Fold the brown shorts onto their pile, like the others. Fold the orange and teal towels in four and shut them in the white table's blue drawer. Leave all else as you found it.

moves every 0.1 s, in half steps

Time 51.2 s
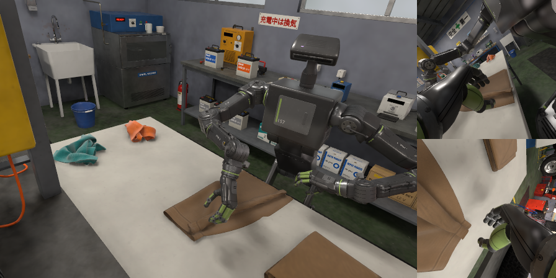C528 R517654413434575494548536420041t514519624i521575625m504575625r487575622l472577609e513613504 L612657456460583538568555452041t515481624i521425625m504425625r487425622l472423610e717623445

R503472516484508490500i500501500m500501500l500501500 L497472495497494490500t500501500i500499500m500499500r500499500l500499500
R503478514487506491500 L496478497496496493500
R502484513490504494500 L496482502497496495500
R502490508
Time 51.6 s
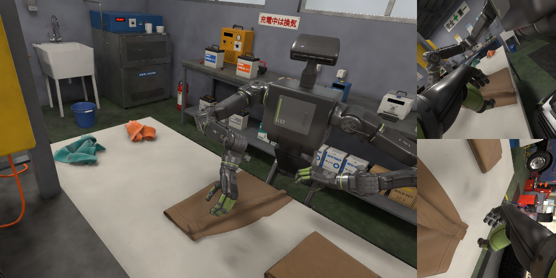C528 R518649415439578489547525415042t514518624i521576625m504576625r487576622l472578609e509615509 L612653455464586535573550454043t514482624i521424625m504424625r487424622l472422610e717617442

R500494504499502498500
hold
R499498503500500500500
R498498505t501501500 L496496502497500499500t501501500i500499500r500499500l500499500
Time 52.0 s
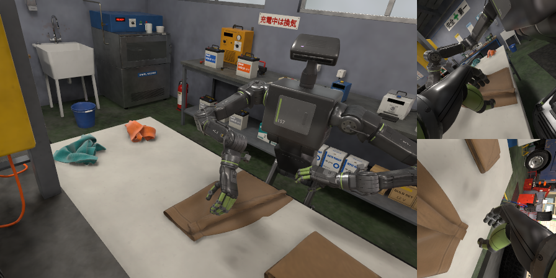C528 R518649415439579489546524415042t514518624i521576625m504576625r487576622l472578609e509615509 L612653455464586535574549454043t514482624i521424625m504424625r487424622l472422610e717617442

R494498519499498494500i500499500m500499500 L481496494494502496500
R486498536497498488500i500501500m500499500r500498500l500498500 L464494486492504493500t500502500i500499500m500498500r500499500l500498500e455552475
R478498551497498484500t501508499i500496500m500498500 L447492479488506488500i500499500r500499500e427582469
R475498559497498479500t500503500m500497500r500497500l500497500 L435492476483508484500t500502500i500498500m500498500r500498500l500498500e404580458
